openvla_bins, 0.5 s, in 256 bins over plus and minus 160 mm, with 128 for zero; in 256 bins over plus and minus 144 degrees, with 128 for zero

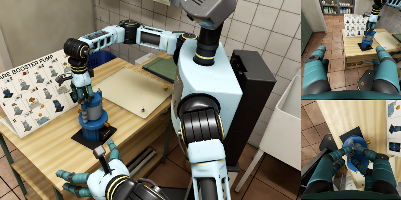R -276 -8 992, -8 78 62, -57 -55 61, 14, tips 19 -8 131, 19 23 131, -19 9 131, -19 -23 131. L -142 153 576, -59 -14 79, 76 -42 50, 112, tips 19 66 131, 19 -66 131, -19 -66 131, -19 66 131. Base. Camera 1670, 8 -78 -62

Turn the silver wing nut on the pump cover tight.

127 129 128 124 172 163 30 128 130 128 128 128 128 128 127 129 128 128 128 128 128 128 128 128 128 255 128 128 128 128 128 128 128 128 128 128 128 128 128 128 128
